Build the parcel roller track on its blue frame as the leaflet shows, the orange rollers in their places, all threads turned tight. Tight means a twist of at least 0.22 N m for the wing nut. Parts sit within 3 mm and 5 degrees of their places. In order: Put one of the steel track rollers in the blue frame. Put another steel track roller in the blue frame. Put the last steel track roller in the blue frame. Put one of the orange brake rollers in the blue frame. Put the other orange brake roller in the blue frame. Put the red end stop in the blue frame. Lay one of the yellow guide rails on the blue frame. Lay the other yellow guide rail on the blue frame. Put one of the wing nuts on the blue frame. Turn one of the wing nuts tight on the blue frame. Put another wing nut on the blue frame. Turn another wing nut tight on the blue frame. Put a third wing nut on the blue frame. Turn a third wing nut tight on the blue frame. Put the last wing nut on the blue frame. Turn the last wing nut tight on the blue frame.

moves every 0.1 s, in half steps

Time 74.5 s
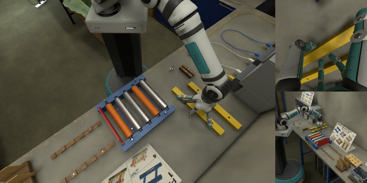C564 R570674309503600503577496564050t500467647i613463629m519526647r481526647l390465632e508554369

R498516502t500506500m497495500r503495500
R498504502t500509500m495493500r505493500
Rt500511500m494491500r507491500
Rt500504499m498498499r502498499
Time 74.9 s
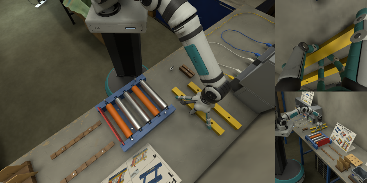C564 R570676309503600503577496564036t500475648i613463629m515521648r485521648l391465632e509556369

Rt500506496i498501502m497496497r503496497l498499498
Rt500511493i494502505m494492494r505492494l501500501
Rt500515492m493489493r507489493l504501503
Rt500514493i494502505l506502505
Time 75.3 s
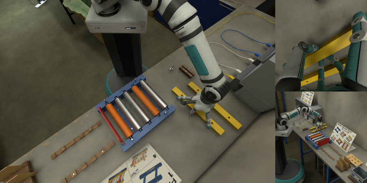C564 R570676309503600503577496564034t500475646i608465633m514520646r486520646l394466635e509556369

Rt500514493i494502505m494489495l506502505
Ri494502505r506490495l506502505
Ri494502504l504501503
R500494502i494502504
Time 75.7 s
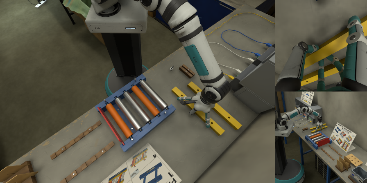C564 R570676309503600503577496564033t500475646i600467639m514520646r486520646l399467640e509556369

Ri494502504
Ri493502504m495489495r505490495
hold
Ri495502502r505489495
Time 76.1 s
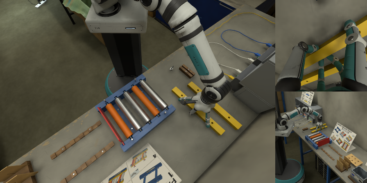C564 R570676309503600503577496564033t500475646i593469643m514520646r486520646l400467640e509556369

R498484502500502500500t500515493i496502502
R498462502500506500500
R496442502500514500500
R492428501500526500500
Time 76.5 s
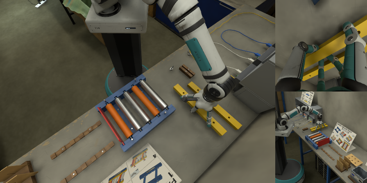C564 R570667309503600503581496558033t500475646i590471645m514520646r486520646l400467640e508551370

R488424499500534500500
R484426495500536500500
R480436493500536498500
R475442492502536496500
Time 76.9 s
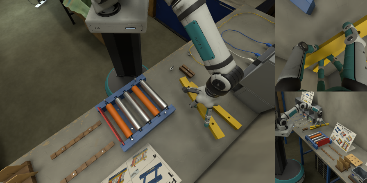C564 R566653308505600502594495534033t500475646i590471645m514520646r486520646l400467640e504540372

R469448490503534492500
R463452487503534488500
R457460487503532484500i499500500m496488494r504489495l501500500
R455468485503530480500
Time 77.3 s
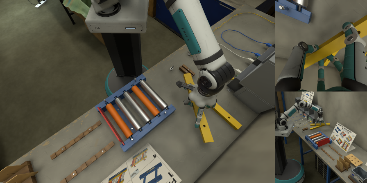C564 R559644305516599501598484509033t500475646i589471645m514520646r486520646l401468640e496530372

R453474485502528478500
R449480482500528476500t500515492m496489495l504501502
R443484482498528478500l506502503
R435490479497530482500
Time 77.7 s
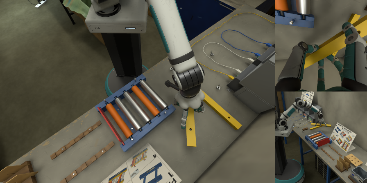C564 R548641300532595496594468488033t500475646i589471645m514519646r486520646l405469642e486521373

R430492475499532486500r503489496l505502503
R424494472498534494500l505502502
R422496470500536502500
R424496472502536506500
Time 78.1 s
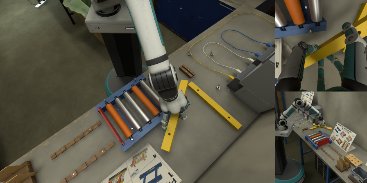C564 R532640293532594487586465464033t500475646i589471645m514519646r485519646l411471645e477517373

R432496473505534510500
R440496476509532517500
R447498478511530519500
R453498481513528519500
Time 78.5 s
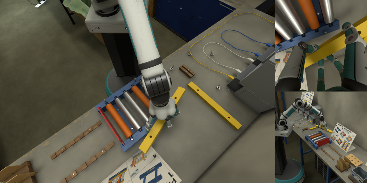C564 R519641288518597487579478442033t500475646i589471645m514519646r485519646l411471645e475517371

R455498483513528519500
R457498483513530517500
R453504483511528513500
R443516478511524511500
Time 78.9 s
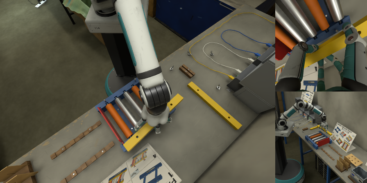C564 R509642283505600494566492425033t500475646i589471645m514520646r485519646l411471645e474522367

R449528480507516509500t500516492m497489496r503489495
R475536492
R494530502
R500512504500500500500
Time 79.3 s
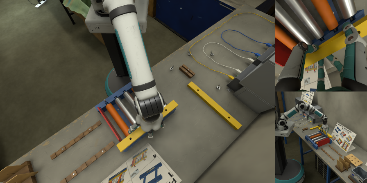C564 R504649281502600497563496422033t500475646i589471645m514520646r485519646l411471645e474527362

hold
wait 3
Rm498488495
R498498500
hold
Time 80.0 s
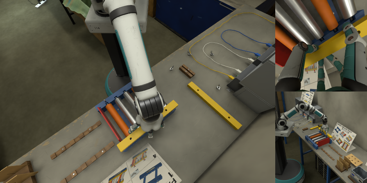C564 R504649281502600497562496422033t500475646i589471645m515519646r485519646l411471645e474528362

hold
hold
R502498504
R502502506502500500500
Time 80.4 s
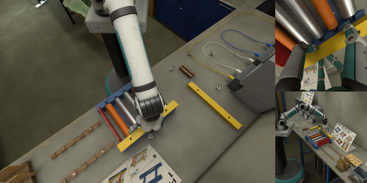C564 R504650281502600497562496422033t500475646i589471645m515519646r485519646l411471645e474528362

R502510506
R500516504
R498518502
R498516502
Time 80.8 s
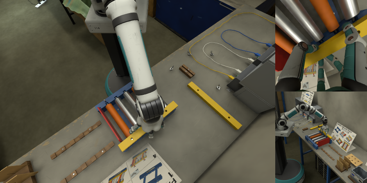C564 R504654282502600498562497422033t500475646i589471645m515519646r485519646l411471645e475530360

R498518502
R498522502
R498522502
R498518502
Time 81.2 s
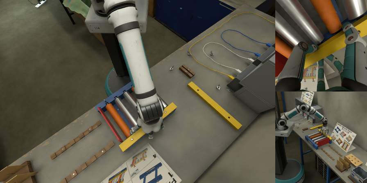C564 R504659282502600498562497422033t500475646i589471645m515519646r485519646l411471645e475533359

R498510502
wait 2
Rt500512494m498491496r502492496
Rt500504498m499497499r500497499
R498496504t500499500m501500500r499500500
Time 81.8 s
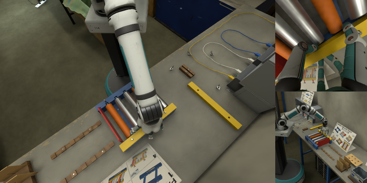C564 R504660282502600498562497422034t500474646i589471645m515520646r485520646l411471645e475534358

R498494504m501500500
Rt500499500m501500500r499501500
Rm501501500
Rt500498500i503499499m502503500r498503500l497499499
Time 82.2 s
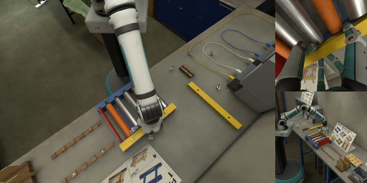C564 R504660282502600498562497422038t500472647i589471645m516521647r484521646l411471645e475533358

Rt500497500m503503500
Rm502502500
R498494502t500499500i509497495m501501500l491497495
R498474502i513496492m500501500l486495491
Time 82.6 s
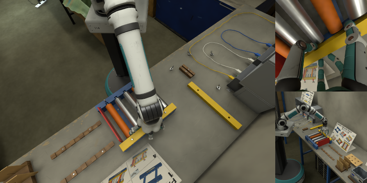C564 R504659282502600498562497422044t500469647i596469642m518524647r482524647l405469642e475533359

R504452504500504500500t500499500i513496492m501502500r499502500l485495490
R523438514498514500500t500498500i512496491r498503500l487496491
R543440521496526498500i509497493m501502500l491497493
R550458526492532495500i506498494
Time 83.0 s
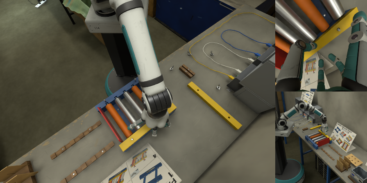C564 R511647284503600495551494414048t500468647i610465632m519526647r481526647l389464631e476526364

R550478526488532493500
R550488526485530489500i502499498l499500499
R550490526485530485500
R552492528483528483500
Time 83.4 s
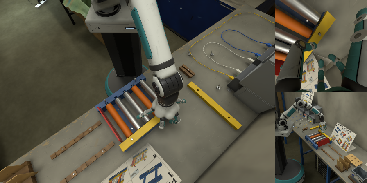C564 R522645289509598483529481406049t500468647i613463629m519526647r480526647l389464631e479520370

R558494530483526481500
R562498533485526479500l498499498
R566498533489526479500
R572498535495526480500
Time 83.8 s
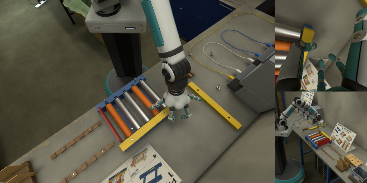C564 R537645296518594471506470405049t500468647i613463629m519526647r480526647l388463630e483517376

R580498536503528480500l499500499
R583498538507530482500
R583498538511532485500
R579498538515530489500
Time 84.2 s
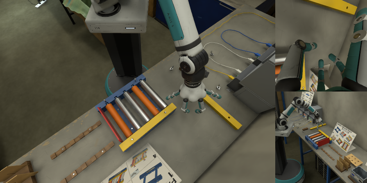C564 R555645303523593472480477405049t500468647i613463629m519526647r480526647l389464631e490518380

R576496534518528495500l498499498
R572496531520528503500
R566498529522526508500
R558500526521526512500l499500499
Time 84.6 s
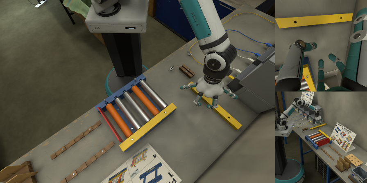C564 R571645310515597483461490408049t500468647i613463629m519526647r480526647l387463629e499525380

R554502524521526514500
R553506522517528513500
R551512522515530511500
R550518524511532511500
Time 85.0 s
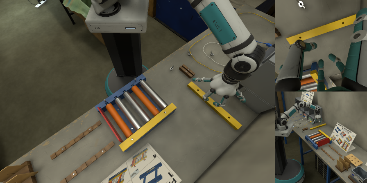C564 R582647315502600494442497418049t500468647i613463629m519526647r480526647l387463629e509538378

R548528524507532511500
R543546521504532506500
R531560516502530502500
R515554509500524500500
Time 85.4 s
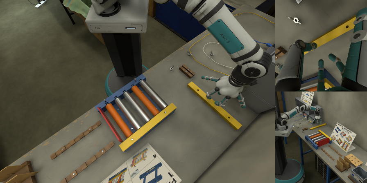C564 R591658319496600498425496434049t500468647i613463629m519526647r480526647l387463629e517555378

R504540504498518500500
R498518502
hold
hold
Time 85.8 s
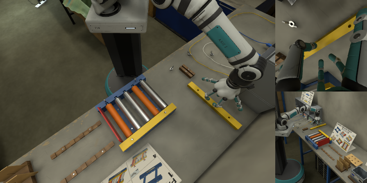C564 R591662319496600497421495438049t500468647i613463629m519526647r480526647l387463629e518560378

hold
R498518502
R498540504
R498548504
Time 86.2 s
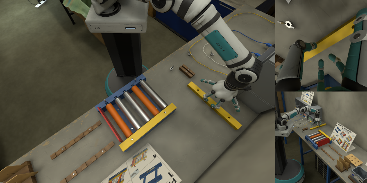C564 R591668319496600497422495438049t500468647i613463629m519526647r480526647l387463629e518563377

R498542504
R498536502
R498526502t500502500m499498500r501499500
R496516504t500506500m497495500r503496500
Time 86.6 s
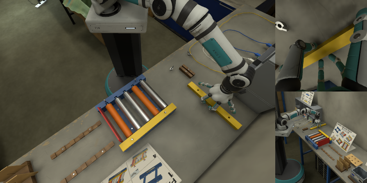C564 R591676319496600497422495438048t500469647i613463629m519525647r481526647l387463629e519569377

R498504502t500509500m495493500r505493500
Rt500511500m494491500r507491500
Rt500501500m498498500r504495500
Rt500505496i498501502m497496497r502497497l502501502
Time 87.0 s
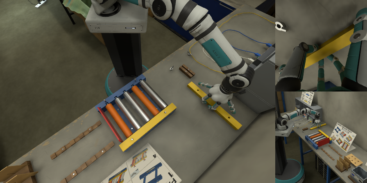C564 R591676319496600497422495438036t500474648i613463629m515521648r485521648l387463629e519570377

Rt500511493i494502505m495492494r504494495l505502505
Rt500516491m493489493r505491493l506502505
Rt500514493i494502505m494490494r505491495l506502505
Rt500515493i494502505m494489494r505491495l506502505
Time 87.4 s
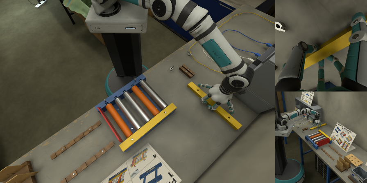C564 R591676319496600497422495438033t500475646i606466635m514520646r486520645l393466635e519570377

Ri494502505m495489495r505491496l506502505
R498494504i494502504l506502505
R496492504i494502504l506502504
Ri493502504l503501502
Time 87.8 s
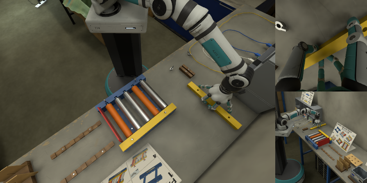C564 R591676319496600497422495438033t500476646i599468640m514520646r486520646l400468640e519569377

Ri493502504r504490495
Ri493502504m495488494l503501502
hold
R498484502i496501502
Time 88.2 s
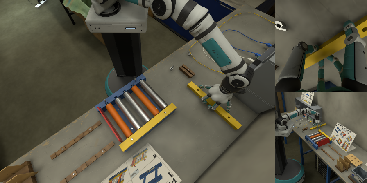C564 R591676319496600497422495438033t500475646i592470644m514520646r486520645l403469642e519569377

R498460502500496500500
R496432504500488498500
R490408503500478498500
R482398503500470500500
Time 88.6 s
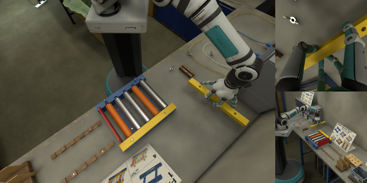C564 R590660319497600497430496429033t500475646i590470645m514520646r486520645l404469642e517558378

R472400504500466502500
R457408507498466502500i499501500m496488494r503490496
R443416508496466504500
R429432509491466507500
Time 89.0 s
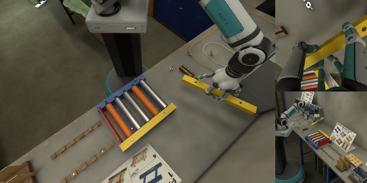C564 R580642320497600493450492414033t500475646i589471645m514520646r486520645l404469642e511537381

R417452510485468509500
R409470511481470509500
R403482513479472509500
R399492513479474509500
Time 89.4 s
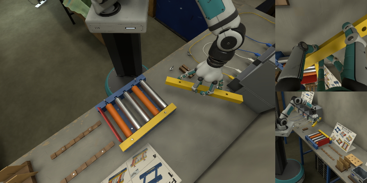C564 R560637321494597478472477407033t500475646i589471645m514520646r486520645l404469642e500519388

R397496513479474507500m497488494r502490496
R395496512484472505500
R393496512490472503500
R391498510494474502500
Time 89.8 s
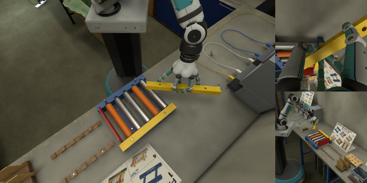C564 R537637323497594467492467406033t500475646i589471645m514519645r486520645l404469642e488507394

R393498510500474500500
R393496510502472500500
R393496508502472500500
R397496509506474502500
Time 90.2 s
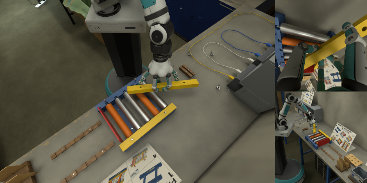C564 R514637325505595468512468406033t500475646i589471645m514519645r486520645l404469642e474500397

R403496509510476503500m498488495
R409496507512478503500
R409496507516476505500
R409496507518474507500
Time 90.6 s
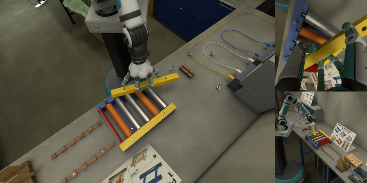C564 R494637327507598479530478407033t500475646i589471645m515519646r486520645l404469642e464497399

R405498507520474507500
R401500507519472509500
R403502507515468509500
R411506508512466507500
